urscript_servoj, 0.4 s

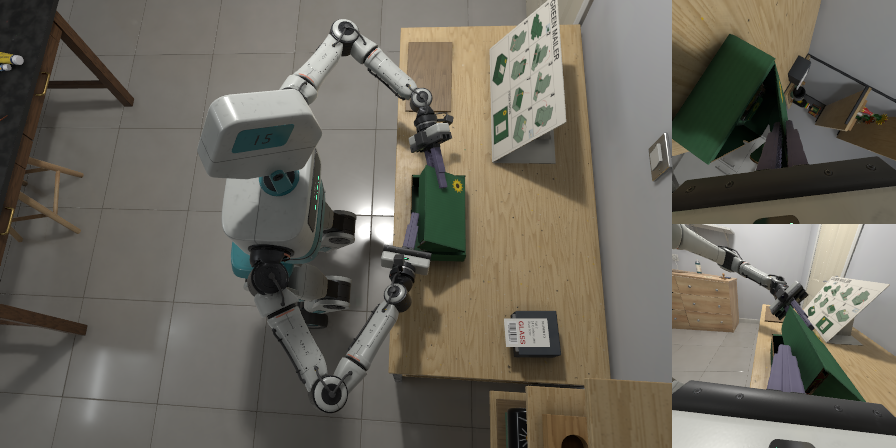R joints 67 59 -87 120 -43 21 110, 407 1 129, 14 95 -28, 99 -15 0, 0. L joints 60 67 -78 106 -21 35 35, 476 104 134, 25 -94 -22, 63 -1 77, 9. Torso joints 295. Base. Camera 391 -502 1606, -13 30 -94, 99 8 -11
servoj([1.1711, 1.0271, -1.5130, 2.0883, -0.7514, 0.3632, 1.9216]) # right
rq_move(255) # right
servoj([1.0557, 1.1709, -1.3613, 1.8534, -0.3584, 0.6075, 0.6142]) # left
rq_move(236) # left
set_torso([0.295])
set_base([0.000, 0.000, 0.0000])

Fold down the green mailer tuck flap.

servoj([1.0942, 1.0090, -1.4973, 2.0422, -0.7396, 0.3671, 1.8422]) # right
rq_move(254) # right
servoj([0.8930, 1.1786, -1.2605, 1.8754, -0.2807, 0.5834, 0.3226]) # left
rq_move(255) # left
set_base([0.000, 0.000, 0.0003])
